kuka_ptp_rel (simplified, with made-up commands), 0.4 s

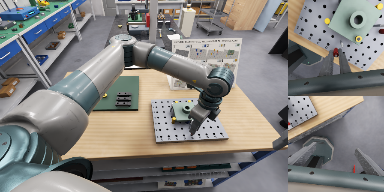R joints 103 55 -84 129 -74 98 -105, 453 -262 223, 0 0 -100, 0 -100 0, 128. L joints 88 19 -92 114 -93 88 -12, 493 9 73, 0 0 -100, 96 -29 0, 16. Torso joints 719. Base. Head 31 45. Camera 126 40 576, 60 36 -71, 51 -86 0

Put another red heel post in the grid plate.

L: PTP_REL {A1 -0.87, A2 -0.10, A3 -0.63, A4 -0.15, A5 -1.12, A6 -0.50, A7 0.03}
L: GRIP(0.3)
